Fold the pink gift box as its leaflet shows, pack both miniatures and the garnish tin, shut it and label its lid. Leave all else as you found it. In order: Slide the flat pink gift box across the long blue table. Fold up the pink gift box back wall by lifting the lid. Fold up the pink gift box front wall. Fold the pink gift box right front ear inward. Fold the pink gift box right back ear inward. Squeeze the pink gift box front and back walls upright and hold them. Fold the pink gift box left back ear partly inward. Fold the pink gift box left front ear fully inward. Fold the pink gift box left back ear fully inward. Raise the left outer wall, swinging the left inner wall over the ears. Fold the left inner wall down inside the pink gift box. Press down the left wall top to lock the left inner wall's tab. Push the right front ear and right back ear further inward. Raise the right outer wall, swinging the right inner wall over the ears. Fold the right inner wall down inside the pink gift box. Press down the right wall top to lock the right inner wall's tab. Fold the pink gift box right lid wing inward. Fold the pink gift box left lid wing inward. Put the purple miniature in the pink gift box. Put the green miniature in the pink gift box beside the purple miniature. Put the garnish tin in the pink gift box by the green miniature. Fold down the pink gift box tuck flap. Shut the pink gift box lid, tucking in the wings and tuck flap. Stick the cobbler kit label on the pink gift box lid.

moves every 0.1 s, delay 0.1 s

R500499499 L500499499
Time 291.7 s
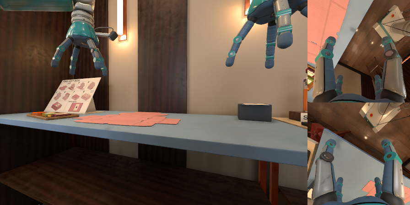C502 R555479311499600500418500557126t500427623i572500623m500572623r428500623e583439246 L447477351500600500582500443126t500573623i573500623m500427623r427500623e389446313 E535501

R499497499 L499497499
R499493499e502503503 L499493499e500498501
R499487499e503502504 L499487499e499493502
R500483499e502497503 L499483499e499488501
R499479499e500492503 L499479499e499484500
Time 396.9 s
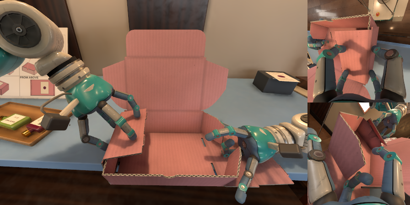C532 R533565303403525501498491600126t500400604i548500623m500600604r517500573e618528242 L481551304550587499437535431080t500547623i547500624m500453623r453500623e395523269 E502531

Rt500501501r495500514
Rm500501499r494500515
Rm500504496r493500514
Rr493500510
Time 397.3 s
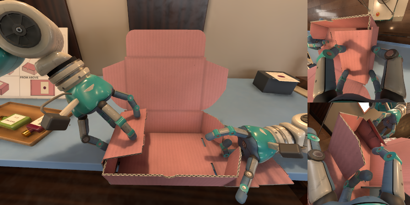C532 R533565303403525501499491600126t500400605i548500623m500596608r519500581e618528242 L481551304550587499437535431080t500547623i547500624m500453623r453500623e395523269 E502531

Rr493500506
Rr492500503 Lr501500500
Rm500500499r492500503 Lr501500499
R498503498m500499500r492500503
R497501498r493500503
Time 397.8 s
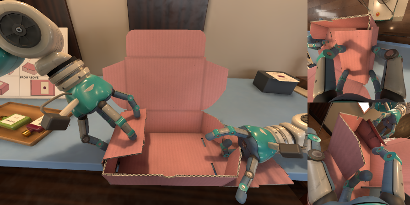C532 R533565303403524501499491600126t500400605i548500623m500598607r517500578e618528242 L481551304550587499437535431080t500547623i547500624m500453623r453500623e395523269 E502531

R495501498m500502498r494500505
R493502498m500505495r496500507 Li500500499
R494504498r498500510
R497506498m500503497r500500508
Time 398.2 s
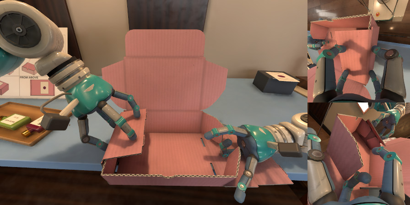C532 R532564303403524501499491600126t500400605i548500623m500597608r515500577e618528242 L481551304550587499437535431080t500547623i547500623m500453623r453500622e395523269 E502531

R499506498m500501499r501500507 Lr502500501
R500506498r500500506
Rm500499501r499500504
Rm500498501r497500501
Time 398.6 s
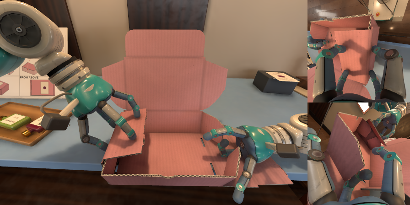C532 R532565303403524501499491600126t500400605i548500623m500599606r519500582e617528242 L481551304550587499437535431080t500547623i547500623m500453623r453500623e395523269 E502531

Rr495500499
hold
Rt500518514m500503497r494500501 Lt500499499
Rt500523517m500498502r493500503
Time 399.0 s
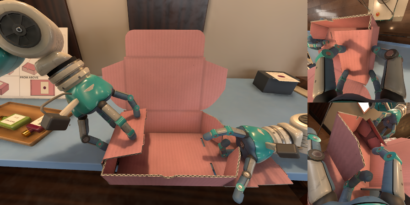C532 R532565303403524501499491600126t500400605i548500623m500597608r518500577e618528242 L481551304550587499437535431080t500547623i547500623m500453623r453500623e395523269 E502531

Rr493500506
Rt500511506m500498501r494500510 Lt500499500
Rt500510505r495500514
Rt500512506r495500514
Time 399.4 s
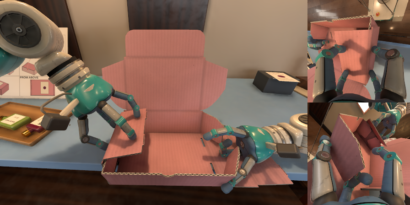C532 R532565303403524501499491600126t500417618i548500623m500597607r516500574e617528242 L481551304550587499437535431079t500546622i547500623m500453623r453500623e395523269 E502531

Rt500512506r494500514 Lr501500500
Lt500500501
hold
hold
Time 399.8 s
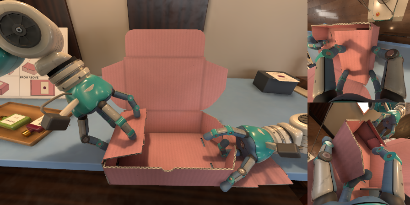C532 R532565303403524500498491600126t500420620i548500623m500597607r518500581e617528243 L481551304550587499437535431079t500546623i547500623m500453623r453500623e395523269 E502531

hold
R499505497503500501500
R499505496505500501500e500503495
R499505496507501501500
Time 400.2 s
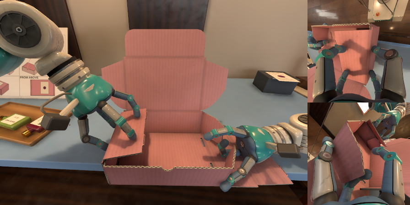C532 R532565303403523500498490599126t500421620i548500623m500597608r518500582e617528242 L481551304550587499437535431079t500546623i547500623m500453623r453500623e395523269 E502531

R499506496507501501500
R499506496505501501500
hold
R499506497501500501500
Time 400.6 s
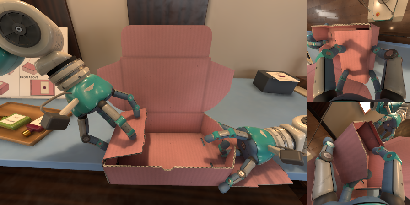C532 R532564302403523503498482598126t500422621i548500623m500596609r518500582e618529241 L481551304550587499437535431079t500546623i547500623m500453623r453500623e395523269 E502531

hold
L501500500500500501500
L501503500500500507500
L502505501500500513500
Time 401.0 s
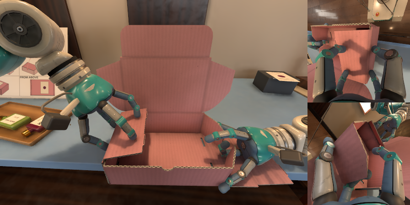C532 R532564302403523502498482598126t500422621i548500623m500596609r518500582e618528241 L481551304546589499436533431079t500546623i547500623m500453623r453500623e396523271 E502531

L502506501500500516500
L502507501500500517500i500500501r501500499
L502507500500500517500
L502506500500500516500r499500500
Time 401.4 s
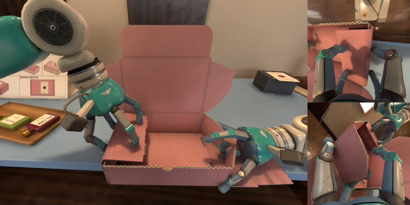C532 R532564302403523502498482598126t500422621i548500623m500596609r518500582e618528241 L482555304523597499429516431079t500546623i547500623m500453623r454500623e404519278 E502531

L501503501501500510500
Li499500500
L499500500
hold
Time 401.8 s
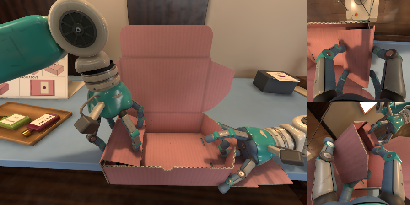C532 R532564302403523502498482598126t500422621i548500623m500596609r518500582e618529241 L482556305514599500428510431079t500546623i547500623m500453623r453500623e408517281 E502531

hold
Li499500500
hold
L499500499
hold
L500499500i499500500
hold
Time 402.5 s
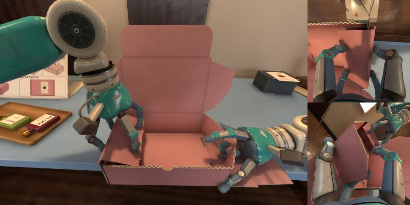C532 R532564302403523502498482598126t500422621i548500623m500596609r518500582e618528241 L481556304514599500428510431079t500546623i546500623m500453623r453500623e407517280 E502531

hold
hold
L502506500500500506500r501500500
L503513500500500510500
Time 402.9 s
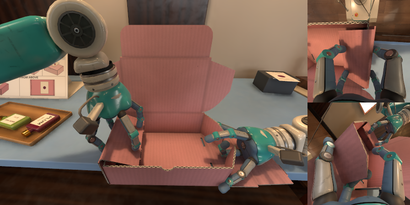C532 R532564302403523502498482598126t500422621i548500623m500596609r518500582e618528241 L481556304514599500428510431079t500546623i546500623m500453623r453500623e407517280 E502531

L501515500500500510500
L497514500500500507500
L497508500500500504500
hold
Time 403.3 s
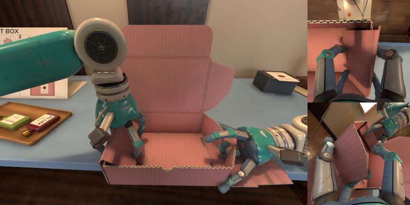C532 R532564302403523502498482598126t500422621i548500623m500596609r518500582e618528241 L481562304501600500427500431079t500546623i546500623m500453623r453500623e413517282 E502531

L499500500
hold
hold
hold
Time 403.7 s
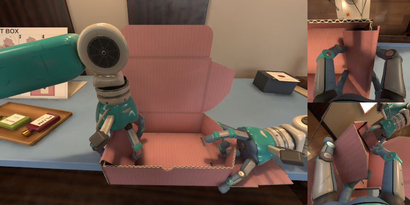C532 R532564302403523502498482598126t500422621i548500623m500596609r518500582e618529241 L481563304500600500427500431079t500546623i546500623m500453623r453500623e413517282 E502531

L494506501
L488511501
L490508500i499500500
L497502500
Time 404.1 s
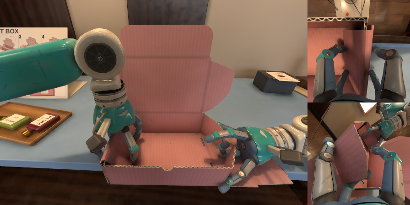C532 R532564302403523502498482598126t500422621i548500623m500596609r518500582e618528241 L478566305500600500427500431080t500546623i547500623m500453623r453500623e410518281 E502531

hold
hold
Rt500507502m500501499r499500495
Rt500510501m500496503r499500494
Rr499500494
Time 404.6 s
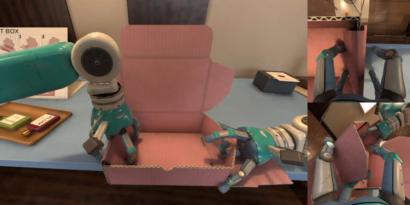C532 R532564302403523502498482598126t500422621i548500623m500596609r518500581e618529241 L478566305500600500427500431080t500546623i547500623m500453623r453500623e410518281 E502531

Rt500509501r497500497
Rr497500501
Rr497500506
Rr497500512
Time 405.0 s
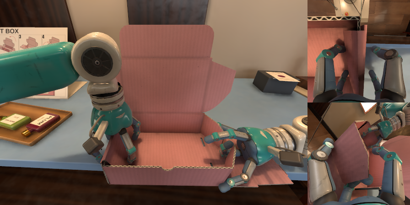C532 R532565302403524503498481598126t500424619i548500623m500595609r517500573e618528241 L478566305500600500427500431080t500546623i547500623m500453623r453500623e410518281 E502531

hold
hold
Rt500532504r499500503
Rt500533504r498500503
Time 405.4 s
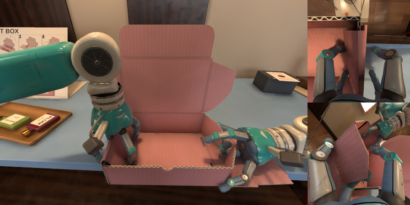C532 R532565302403524503499481598126t500424619i548500623m500595610r518500579e618529241 L478566305500600500427500431080t500546623i547500623m500453623r453500623e410518281 E502531

Rm500496503r497500503
R500504500t500525502m501493506r496500503
Rm501492507r495500503
Rm501491507r494500505 Li501500500
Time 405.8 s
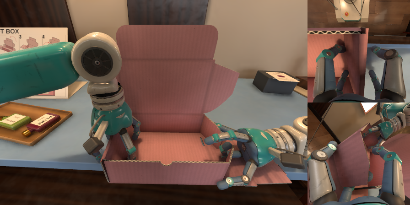C532 R532565301403524503498481598126t500432620i548500623m500596609r518500578e618529241 L478566305500600500427500431080t500546623i546500623m500453623r453500623e410518281 E502531

Rm501491507r493500507 Li501500500
Li501500500
Li499500500
Li499500500
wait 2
Lt500495500m500505500r505500500
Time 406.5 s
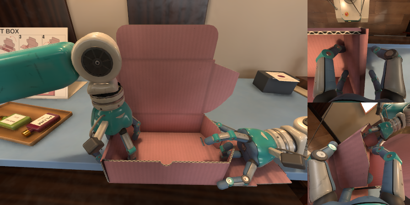C532 R532565301403524503498481598126t500433620i548500623m500596609r517500576e618529241 L478566305500600500427500431080t500546623i547500623m500453623r453500623e410518281 E502531

hold
Lt500495500m500501500r505500500
Lt500495500m500499500r505500500
Lt500495500r505500500
Lt500495500r505500500
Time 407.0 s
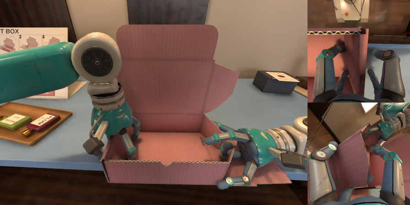C532 R532565301403524503498481598126t500433620i548500623m500596609r517500576e618529241 L478566305500600500427500431073t500540624i547500623m500454623r459500623e410518281 E502531

Lt500494500r505500500
Lt500494500r505500500
Lt500494500r505500500
Lt500494500r505500500
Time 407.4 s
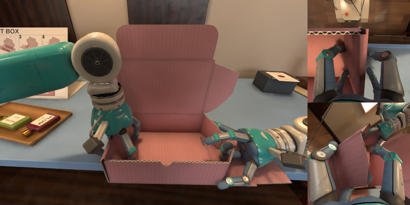C532 R532565301403524503498481598126t500433620i548500623m500596609r517500576e618529241 L478566305500600500427500431066t500533624i547500623m500454623r465500623e410518281 E502531

Lt500494500r505500500
Lt500494500r505500500
Lt500494500r505500500
Lt500494500r505500500
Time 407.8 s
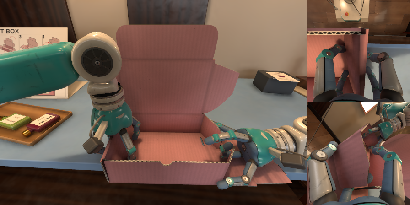C532 R532565301403524503498481598126t500433620i548500623m500596609r517500576e618529241 L478566305500600500427500431059t500526624i547500623m500454623r470500623e410518281 E502531

Lt500494500r505500500
Lt500494500r505500500
Lt500494500r505500500
Lr505500500
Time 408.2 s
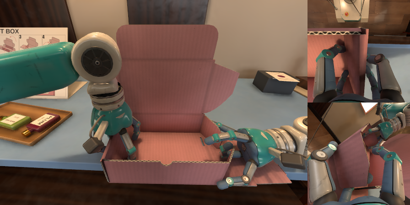C532 R532565301403524503498481598126t500433620i548500623m500596609r517500576e618529241 L478566305500600500427500431052t500519624i547500623m500453623r476500623e410518281 E502531

Lt500500499r505500500
Lt500500499r505500500
Lr505500500
Lr506500500
Lt500494497i491500499m500509499r508500496
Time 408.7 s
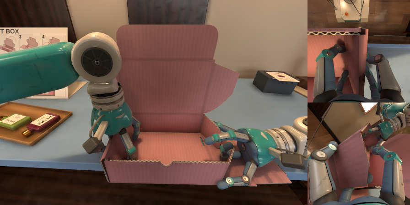C532 R532565301403524503498481598126t500433620i548500623m500596609r517500576e618529241 L478566305500600500427500431052t500519624i547500623m500453623r481500624e410518281 E502531

Lt500482490i473500494m500527494r523500486
Lt500474483i458500485m500542485r534500473
Lt500474482i461500484m500538484r535500471
Lt500479486i475501489m500525489r531500475
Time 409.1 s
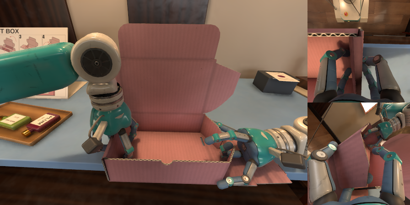C532 R532565301403524503498481598126t500434620i548500623m500597608r517500576e619528240 L476566305499600500428499431013t500506617i520500617m500480617r493500617e409518280 E502531

Lt500481488i480500490m500520490r529500477
hold
Lt500481486i479500489m500520489r530500475
Lt500480485m500521488r530500474
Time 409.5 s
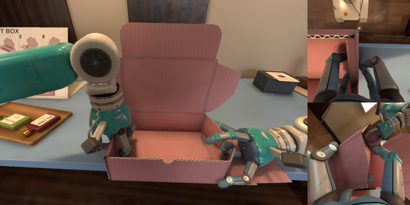C532 R532565301403524503498481598126t500434620i548500623m500597608r517500576e619528240 L476566305499600500428499431011t500505619i520500618m500480618r494500619e409518280 E502531

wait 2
Rt500497501m500501499r500500506
Rt500486496m500502498r499500509
Rt500484495r498500510
Rt500484493r497500510
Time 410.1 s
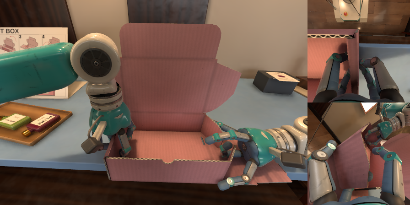C532 R532565302403524503498481598126t500423618i548500623m500598606r519500580e619528240 L476566305499600500428499431011t500505619i519500619m500481619r494500619e409518280 E502531

Rt500488494m500500501r495500508
Rt500490495r493500505
Rt500492496r492500503
Rt500493495m500499501r492500503
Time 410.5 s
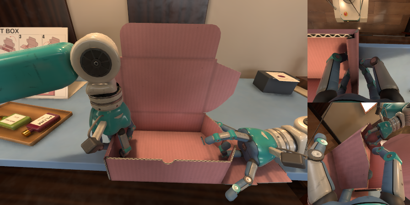C532 R532565302403524503499481598126t500409611i548500623m500598606r518500580e619528240 L476566305499600500428499431011t500505619i519500619m500481619r494500619e409518280 E502531

Rt500493495m500498502r492500503
Rt500493495r493500503 Lt500480483i479500487r530500472
Rt500493495m500499501r493500506
Rt500496496r494500510
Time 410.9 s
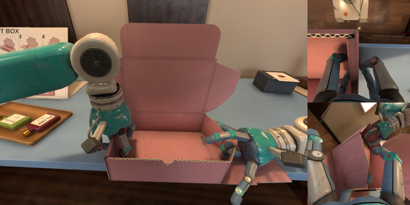C532 R532565302403524503499481598126t500402606i548500623m500598607r516500575e619528240 L476566305499600500428499431011t500505619i519500619m500481619r494500619e409518281 E502531

Rt500499498m500501499r495500514 L504499499
Rt500500499 L502501499
L500504499
Rm500499501r500500501 L499506499
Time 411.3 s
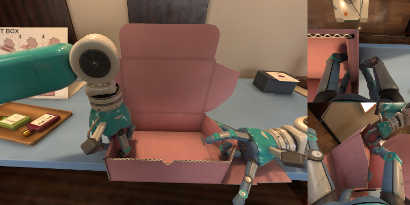C532 R532564302403524503499481598126t500401605i548500623m500599606r517500580e618528240 L476567305500600500428500431011t500505619i519500619m500481619r494500619e409519280 E502531

Rt500499499r500500499 L498507499
L497509499r529500473
R500499501500500500500r498500500 L500499501500500500500t500481485i479500488
Rr497500501
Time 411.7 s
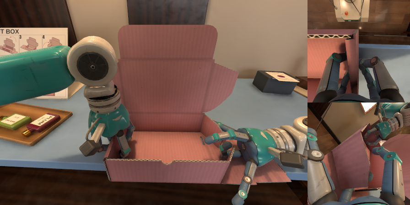C532 R532565302403525503498481598126t500401605i548500623m500598607r518500578e618528241 L476567305501600500428501431011t500505619i520500619m500481619r494500619e408519280 E502531

Rm500499501r496500503
Rr496500504
Rr496500506
R500501498r497500507 L500502499
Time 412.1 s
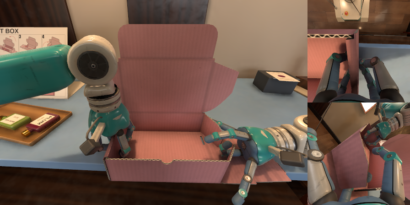C532 R532564302403524503498481598126t500401605i548500623m500598607r516500578e618528241 L476567305501600500428501431011t500505619i520500619m500481619r494500619e408519280 E502531

R500504497499500502500m500499501r498500508 L498508497500500501500
R499506497499499503500m500498501r500500507 L497514496
Rm500499500r500500505 L497514496
Rm500499501r499500503 L497514496
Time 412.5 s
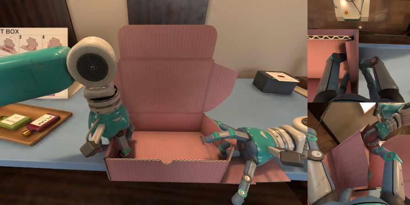C532 R532565302403523503498480598126t500401605i548500623m500597607r518500581e617529241 L476568305501600502428502431011t500505619i520500618m500480619r494500619e408519280 E502531

Rr498500500 L497514496498501502500
R499505497m500497503r497500497
Rm500499501r496500498
Rr495500499 L496517496
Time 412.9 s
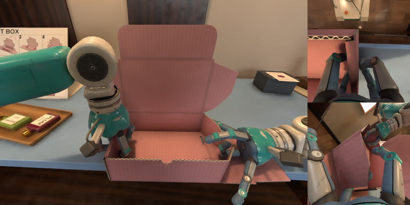C532 R532565302403523503498480598126t500401605i548500623m500597607r518500577e618529241 L476567305501600502428502431011t500505619i520500618m500480618r494500619e408519280 E502531

Rr495500501 L495518496
Rr495500505 L495518496
Rm500498502r496500510
Rr496500513
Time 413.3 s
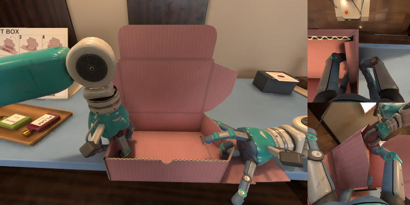C532 R532565302403523503498480598126t500401605i548500623m500598607r517500575e618529241 L476568305501600502428502431011t500505619i520500618m500480618r494500619e407519280 E502531

Rm500497503r495500514
L495519496
L494520496
L493521496
hold
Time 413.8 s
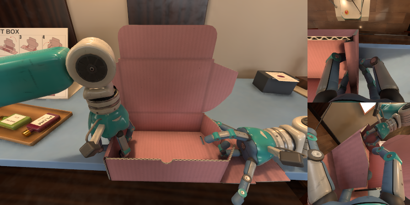C532 R532564302403523503498480598126t500401605i548500623m500597607r518500581e617529241 L476568305502600502428503431011t500504619i520500618m500480618r494500619e407519280 E502531

L493521496
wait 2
L498509498t500483486i480500490m500520489r528500476
L503498500t500492494i486500496m500514495r517500488
L504496500t500509502i497500502m500503502r496500500
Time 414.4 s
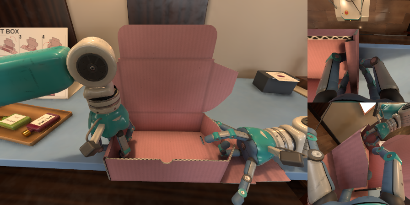C532 R532564302403523503498481598126t500401605i548500623m500597607r518500581e618529241 L476567305500600500428500431011t500505619i519500618m500480618r494500619e409519280 E502531

Lt500518505i504500505m500496505r483500504
L503498500500501500500t500519504i505500504m500495504r482500503
Lt500516503i506500504m500494504r482500504
Lt500505501i504500502m500496502r491500502
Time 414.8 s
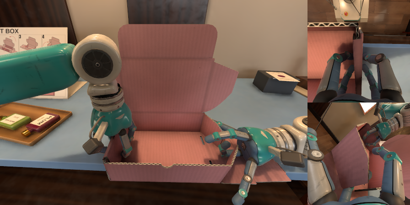C532 R532564302403523503498481598126t500401605i548500623m500597607r518500581e618529241 L477567305500600500427500432034t500524623i523500623m500477623r478500623e410519280 E502531

Li503500501m500497501r498500500
Lt500498500
Lt500501500i504500500m500497500r499500500
R499508498498500501500 L498497501505500500500t500510499i512500499m500488499r490500500
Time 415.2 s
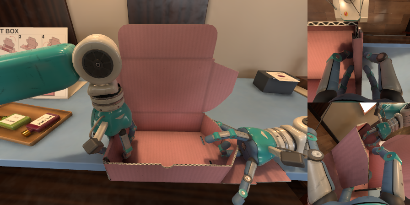C532 R532564302403523503499481598126t500401605i548500623m500597607r518500581e618529240 L477567305499600500427500432037t500525624i527500624m500474624r475500623e410519280 E502531

R499510498495500501500 L495495503510500499500t500511500i515500499m500485499r489500500
R499510498m500500499r499500498 L494494503513500499500i513500499m500486499
R499510498497499502500r498500497 L495494504514500500500i509500499m500496499
Rm500501499r497500497 L496494504514500500500t500501500i504500499m500502500
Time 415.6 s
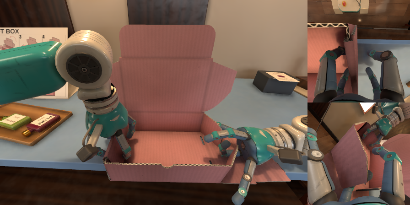C532 R532565302403524503499484599126t500401605i548500623m500598607r518500578e618528242 L475564307500598518427512433062t500535623i542500623m500460623r465500623e405518279 E502531

Rm500503497r496500499 L497494503514500500500i500500499m500504500
Rr496500503 L497495503514500500500i496500500m500504500
Rm500501498r495500508 L498496503514500499500i494500500
Rr495500514 L499497503513500499500i493500500m500504500
